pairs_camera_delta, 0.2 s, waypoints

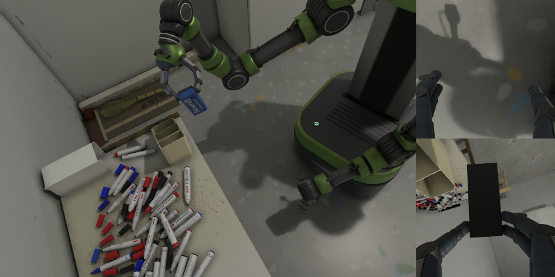R -62 -134 884, 42 91 -9, 89 -42 -15, 43, tips 0 -30 145, 12 30 147, -12 30 146. L 477 269 1418, 15 51 85, 69 -67 27, 126, tips 0 75 145, 12 -74 147, -12 -74 147. Camera 1478, -15 -51 -85

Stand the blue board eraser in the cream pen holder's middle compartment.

R: position x=-61 y=+13 z=-17 rotation rx=-3.5 ry=-9.3 rz=-0.9 grip=-14 thumb thumb_x=+0 thumb_y=+11 thumb_z=-2 index index_x=+0 index_y=-8 index_z=-2 middle middle_x=+0 middle_y=-9 middle_z=-2 | L: rotation rx=+0.0 ry=-0.1 rz=+0.0
